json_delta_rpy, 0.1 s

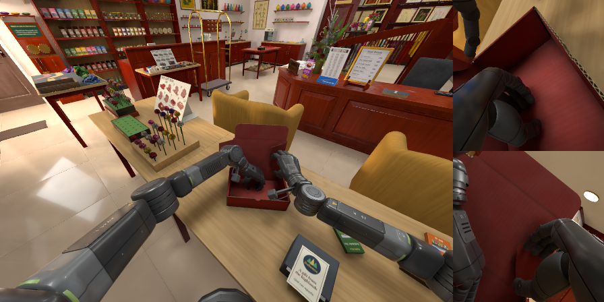R 563 -194 936, 70 9 -70, 70 9 71, 46, tips 15 16 124, 22 77 125, 4 77 125, -13 78 121, -28 80 109. L 528 -107 817, 0 0 -100, 1 100 0, 26, tips 16 -28 123, 21 -68 124, 4 -69 125, -13 -70 122, -28 -72 109. Base. Head 2 38. Camera 95 1 1399, 77 2 -64, 3 -100 0

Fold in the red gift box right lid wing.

{"right": {"position": {"x": 6.8, "y": -1.0, "z": 0.8}, "grip": 0.49}, "left": {"grip": 0.30}}
